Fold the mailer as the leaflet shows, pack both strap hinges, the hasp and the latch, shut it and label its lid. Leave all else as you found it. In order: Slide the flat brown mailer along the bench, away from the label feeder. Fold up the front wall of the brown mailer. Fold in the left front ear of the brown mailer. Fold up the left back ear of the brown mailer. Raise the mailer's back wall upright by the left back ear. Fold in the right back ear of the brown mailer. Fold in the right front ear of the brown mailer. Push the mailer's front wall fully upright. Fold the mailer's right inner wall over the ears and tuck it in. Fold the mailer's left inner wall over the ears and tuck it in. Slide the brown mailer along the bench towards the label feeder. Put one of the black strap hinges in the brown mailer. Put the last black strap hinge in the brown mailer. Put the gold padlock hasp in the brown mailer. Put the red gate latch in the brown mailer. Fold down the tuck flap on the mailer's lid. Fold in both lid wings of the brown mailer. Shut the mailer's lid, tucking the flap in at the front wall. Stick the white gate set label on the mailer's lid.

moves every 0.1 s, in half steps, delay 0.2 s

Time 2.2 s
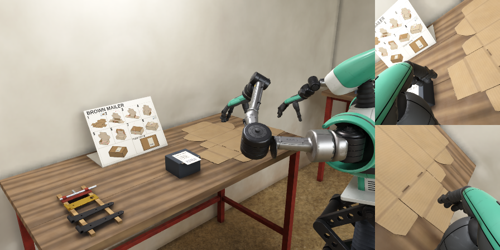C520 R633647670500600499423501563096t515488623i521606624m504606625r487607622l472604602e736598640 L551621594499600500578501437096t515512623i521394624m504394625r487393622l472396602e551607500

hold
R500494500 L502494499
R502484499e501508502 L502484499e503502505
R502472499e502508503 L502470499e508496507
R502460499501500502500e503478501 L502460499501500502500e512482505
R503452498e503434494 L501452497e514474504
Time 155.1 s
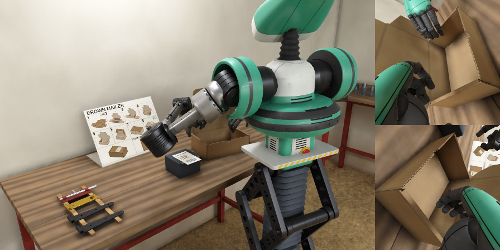C520 R564650653487590542412509453082t515499624i521597625m504595625r487595622l472594608e664594609 L504643617486595530427510433036t515492619i516424608m506457575r490459566l478461560e470606507

R527490499478518514500 L426502438493464492500t500501498i500499500m501500500r500501500l500500499
R529492502479522516500 L425502439493464492500t500505495m500500501l500500501
R529490507480524518500 L425502439493464492500
R529488511482526517500 L426502438493464492500t500502498
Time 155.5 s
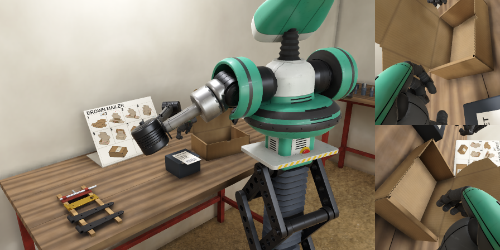C520 R568643652483593532408497461086t515496624i521598625m504597625r487598622l472598606e669591607 L489643604488597522448513416016t516476612i518433605m506457573r490460565l479461558e466596492

R528484514484528516500 L426502438493464492500
R528480517486530517500 L429502439493464492500
R529480518488530516500 L429504439493464492500
R530480520488530516500 L424502437493464492500
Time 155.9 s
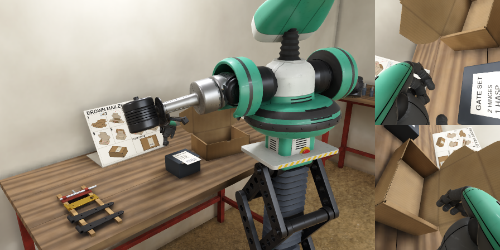C520 R574640654477595523404481481086t515496624i521598625m504597625r487598622l472598605e676589603 L472644590489598514474511404027t516482607i516425607m506457574r490460566l479461560e461571481

R529480518487528514500 L421500436493464492500
R529478516487528514500 L422502434493464492500
R529478516488530516500 L424504433493462492500
R529480516488530516500 L425502434492462490500
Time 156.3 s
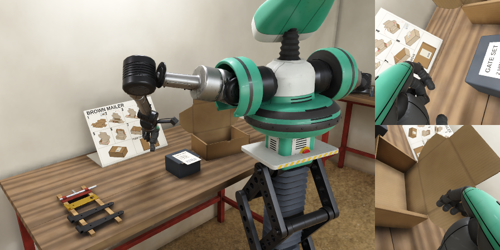C520 R580636658471594520405469505086t515496624i521598625m504597625r487598622l472598605e682585599 L456644576493599508501508400027t516482607i516424607m506457574r490460566l479461560e463546483

R529480518488530516500 L428504432493466492500
R529482518488530516500 L437506428494470494500
R523486512491522512500 L445506418495474496500
R510492506496510505500 L454508409496480497500
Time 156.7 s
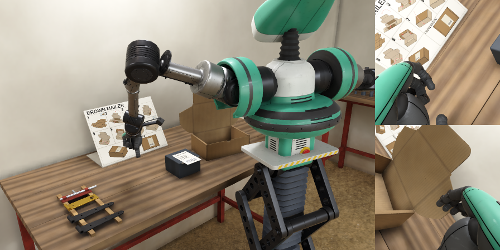C520 R586631662464592519413460530086t515496624i521598625m504597625r487598622l472599605e687580595 L440645561498600502528503404027t516482607i516424607m506457574r490460566l479461560e466536483

L463510401499484498500
R499500498500500500500 L466510398500486500500
L466510398498486501500
L469512396498486501500e503494501
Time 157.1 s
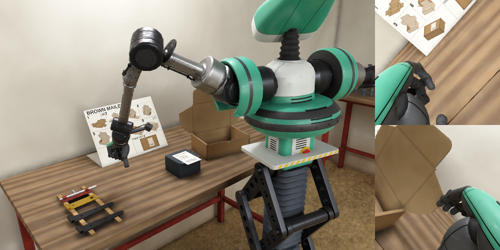C520 R588629664462590519419457540086t515496624i521598625m504597625r487598622l472599605e689577593 L430647542501600500544500410027t516482607i516424607m506457574r490460566l479461560e469528486

L468512394500486500500
L468510397500486500500
L468512397500486500500
L468512397498486501500
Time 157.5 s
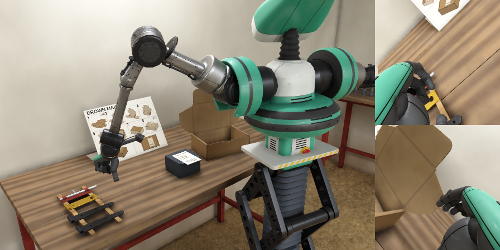C520 R589629663462590519419457540086t515496624i521598625m504597625r487598622l472599605e689577593 L423649519500600501553501415027t516482607i516424607m506457574r490460566l479461560e470527485

L468512394498486501500
L468510394500486500500
L476508420500490500500
L488504463
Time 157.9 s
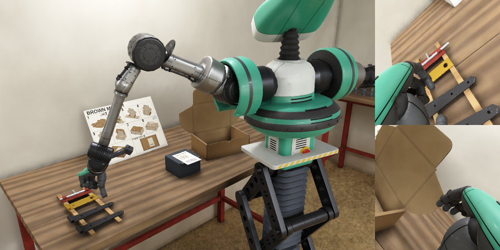C520 R589629663462590519419457540086t515496624i521598625m504597625r487598622l472599605e689577593 L416651496500600500561500421027t516482607i516424607m506457574r490460566l479461560e468531483

hold
hold
hold
hold
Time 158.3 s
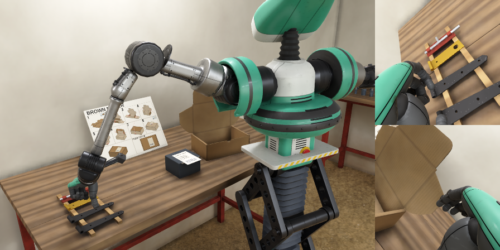C520 R588629663462590519419457540086t515496624i521598625m504597625r487598622l472599605e689577593 L413653485500600501565500424027t516482607i516424607m506457574r490460566l479461560e467534482

hold
R503498498 L500498496
R503498498 L500496496
hold
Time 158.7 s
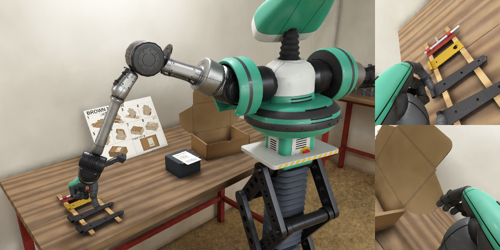C520 R589629663462590519419457540086t515496624i521598625m504597625r487598622l472599605e689577593 L413653486500600500565500424027t516482607i516424607m506457574r490460566l479461560e467534482

hold
hold
L505540504t500498500i500501500
L510578510t500495499i500504499m500500498r500499498l500500498
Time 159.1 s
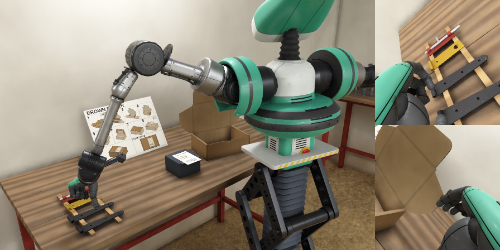C520 R589629663462590519419457540086t515496624i521598625m504597625r487598622l472599605e690577593 L413652485500600500565500424027t516482607i516424607m506457574r490460566l479461560e467534482

R499498498 L510588510t500498500i500501500m501500500r500499500l501500500
L508576507m500500501
L505564504t500502500m500500501r500500501l500500501
L503550501
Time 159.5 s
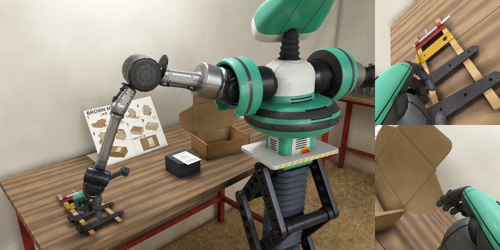C520 R589629663462590519419457540086t515496624i521598625m504597625r487598622l472599605e690577593 L415667487500600500565500424022t516479606i517427607m506457574r490460566l479461559e465544479

L501528502
L500508500
L500500500500498500500
hold
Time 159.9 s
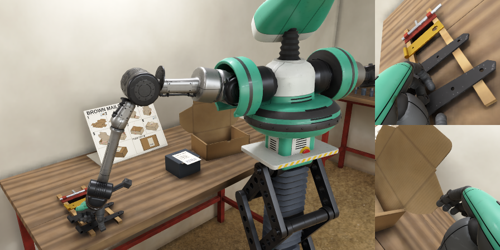C520 R589629663462590519419457540086t515496624i521598625m504597625r487598622l472599605e690576593 L415676488500600500564500424024t516481606i516426607m506457574r490460566l478461560e463553477

Lt500498500i500503500
L500498500t501495500i501505500
Lt501496500
Li501505500
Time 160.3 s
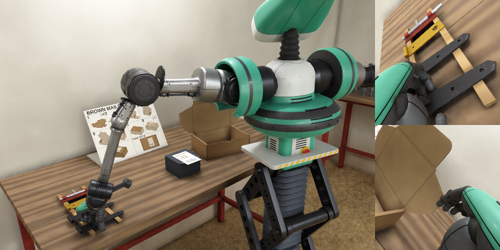C520 R589629663462590519419457540086t515496624i521598625m504597625r487598622l472599605e690576593 L415676488500600500565500424023t516480606i517427607m506457574r490460566l478461560e463553477

Lt501497500i499500500
Li499499500
Lt500497500
Lt500497500i500499500
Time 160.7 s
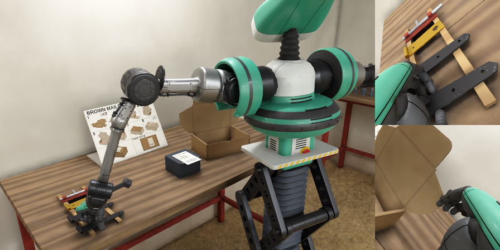C520 R589629663462590519419457540086t515496624i521598625m504597625r487598622l472599605e690576593 L415676488500600500565500424016t517475606i517431607m506457574r490460566l478461560e463553477

Lt499501500i500501500
Lt500499499i501504499m500500499r500500499l501500499
Lt500496498i501507498m500500497r500500497l501500497
Lt500493497i501508497
Li501506498m500500497r500500497l501500497
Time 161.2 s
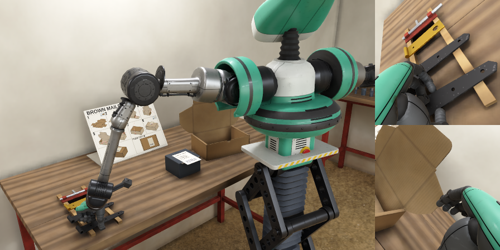C520 R589629663462590519419457540086t515496624i521598625m504597625r487598622l472599605e690576593 L415676488500600500565500424015t517474606i517431607m506457574r490460566l479461560e463553477

Lt501493498i501506498m500500497r500500497l501499497
Lm500500497
Lt501493498i501507498m500500497r500500497l500500498
Lm500500497l500500498
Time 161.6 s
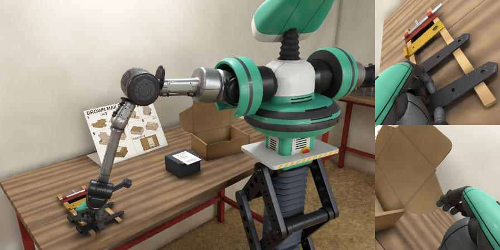C520 R589629663462590519419457540086t515496624i521598625m504597625r487598622l472599605e690576593 L415676488500600500565500424012t517472606i517433607m506457570r490460562l479461556e463553477

Lt501492498i501508498m500500497r500499497l500500498
Lt501492497i502508497m500500497l500499498
Lm500500497r500499498e505502488
L499500498m500499498r500499498l500499499e508502482
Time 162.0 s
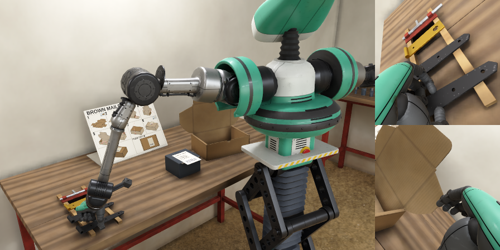C520 R589629663462590519419457540086t515496624i521598625m504597625r487598622l472599605e690576593 L415676488500600500565500424012t517472606i517433607m506456566r490460559l479460553e463553477

Le509504479
Le511502478
Lm500499499r499499499l500499499
Le510502481
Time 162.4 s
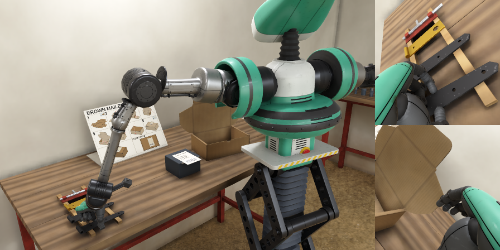C520 R589629663462590519419457540086t515496624i521598625m504597625r487598622l472599605e690577593 L415676488500600500565500424012t518472606i518433607m506456563r490458557l478459552e465553474

hold
Le510506481
Le513502479
L500498500e512504480
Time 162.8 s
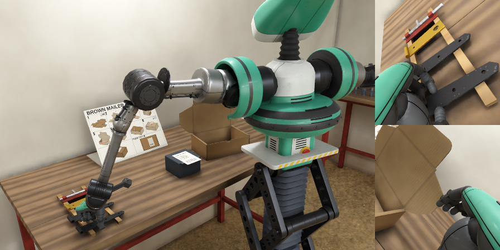C520 R589629663462590519419457540086t515496624i521598625m504597625r487598622l472599605e690576593 L415676488500600500565500424013t518472606i518433607m506455562r490458556l478458551e467554470

L499494498e511500483
L497474499e517480481
L498448501
L500422500
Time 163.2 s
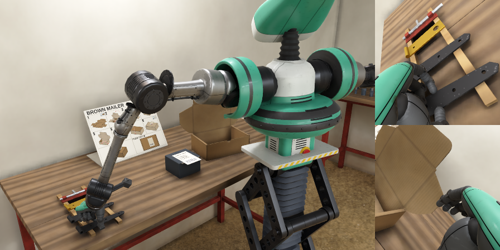C520 R589629663462590519419457540086t515496624i521598625m504597625r487598622l472599605e690577593 L416676487500600500565500424013t517472606i518433607m506455562r490458556l478458551e469555466

L502404503
L501396506500502500500
L504404516
L512432542500502500500
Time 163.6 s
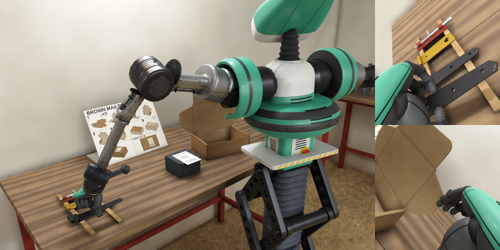C520 R589629663462590519419457540086t515496624i521598625m504597625r487598622l472599605e690577593 L415661487500600500565500424013t517472606i518433607m506455562r490458556l478458551e474542463

L518462570500502500500
L525484589500504500500
R500500500 L528494599500504500500
L530498603502504499500
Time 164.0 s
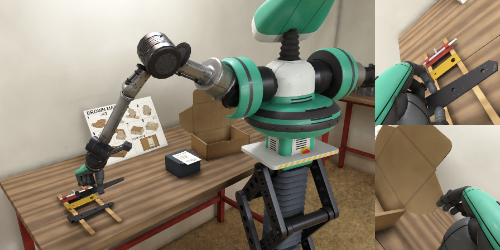C520 R589629663462590519419457540086t515496624i521598625m504597625r487598622l472599605e690577593 L418646496500600500564500423013t517472606i518433607m506455562r490458556l478458551e479530466

L531498604502504499500
L531498604500504500500
L530498603500504500500
L531498602502504499500
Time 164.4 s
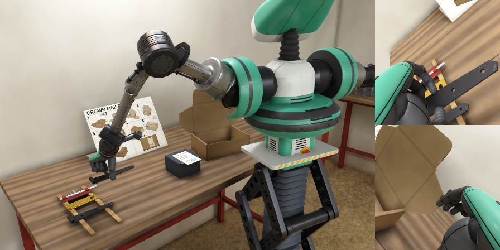C520 R589629663462590519419457540086t515496624i521598625m504597625r487598622l472599605e690577593 L424645518500600500562500422013t517472606i518433607m506455562r490458556l478458551e477530467

L533498601502504499500
L538498598501506502500
L544498595501506502500e473538517
L547496593e472542520
